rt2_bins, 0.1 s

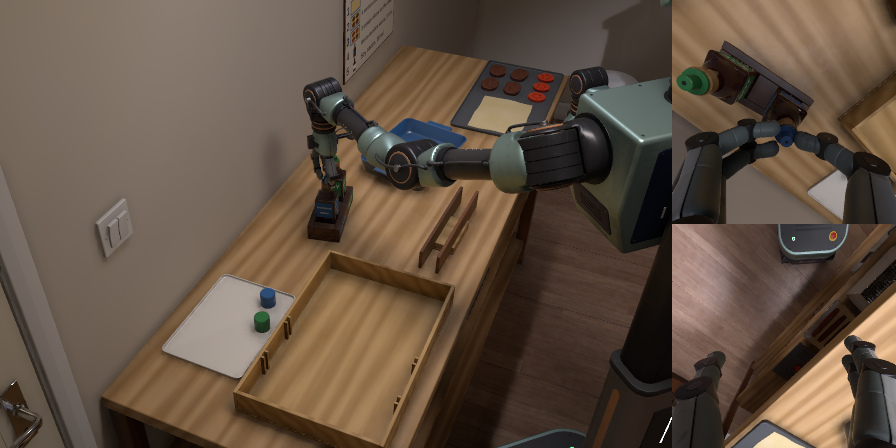R 535 -195 120, 0 0 -100, 0 100 0, 126, tips 0 -75 146, 12 74 147, -12 74 147. L 620 461 157, -4 -1 -100, -100 1 4, 14, tips 0 19 130, 12 -12 131, -12 -12 131. Base. Camera -805 935 1229, 73 -26 -63, -33 -94 0

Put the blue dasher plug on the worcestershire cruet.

0 128 128 128 128 128 128 0 128 128 128 128 128 128 128 128 128 128 128 129 128 128 128 213 128 130 128 128 126 128 128 126 128 128 128 128
